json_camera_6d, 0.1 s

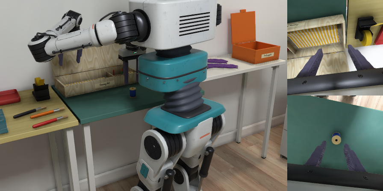R -57 -76 1550, -2 90 44, -86 21 -47, 55. L -373 -172 1561, -24 66 72, -86 20 -47, 78. Base. Camera 580, -2 -93 -36
{"right": {"position": [-0.057, -0.076, 1.550], "rotation": [0.512, 0.386, -0.768, -0.859, 0.208, -0.468], "gripper": 0.055}, "left": {"position": [-0.373, -0.172, 1.561], "rotation": [0.454, 0.727, -0.515, -0.858, 0.202, -0.472], "gripper": 0.078}, "base": [0.000, 0.000, 0.000]}

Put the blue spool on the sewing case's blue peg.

{"right": {"position": [-0.056, -0.068, 1.546], "rotation": [0.512, 0.381, -0.770, -0.859, 0.206, -0.470], "gripper": 0.055}, "left": {"position": [-0.373, -0.173, 1.561], "rotation": [0.454, 0.728, -0.514, -0.858, 0.202, -0.472], "gripper": 0.078}, "base": [0.000, 0.000, 0.000]}
